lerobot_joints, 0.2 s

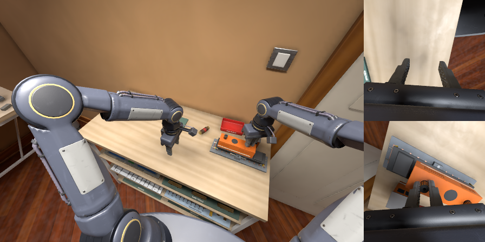R joints 13 38 29 88 -41 68 10, 516 -187 114, 0 0 -100, -36 93 0, 16. L joints 5 25 23 110 -34 58 -62, 410 151 116, 0 0 -100, -98 19 0, 57. Torso joints 448. Base. Camera 51 20 682, 67 17 -72, 25 -97 0
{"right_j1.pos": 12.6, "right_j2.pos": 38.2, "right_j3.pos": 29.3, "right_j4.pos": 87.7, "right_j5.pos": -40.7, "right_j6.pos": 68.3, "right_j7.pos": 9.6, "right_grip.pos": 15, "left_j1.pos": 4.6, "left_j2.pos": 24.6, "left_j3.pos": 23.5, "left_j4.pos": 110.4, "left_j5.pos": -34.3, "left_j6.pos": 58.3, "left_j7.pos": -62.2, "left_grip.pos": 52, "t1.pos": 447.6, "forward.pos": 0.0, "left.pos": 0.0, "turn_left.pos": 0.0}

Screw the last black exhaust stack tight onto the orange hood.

{"right_j1.pos": 8.2, "right_j2.pos": 36.9, "right_j3.pos": 22.2, "right_j4.pos": 88.0, "right_j5.pos": -36.5, "right_j6.pos": 66.1, "right_j7.pos": 38.3, "right_grip.pos": 8, "left_j1.pos": 4.6, "left_j2.pos": 24.5, "left_j3.pos": 23.5, "left_j4.pos": 110.4, "left_j5.pos": -34.2, "left_j6.pos": 58.4, "left_j7.pos": -62.2, "left_grip.pos": 52, "t1.pos": 447.5, "forward.pos": -0.1, "left.pos": 0.0, "turn_left.pos": 0.0}
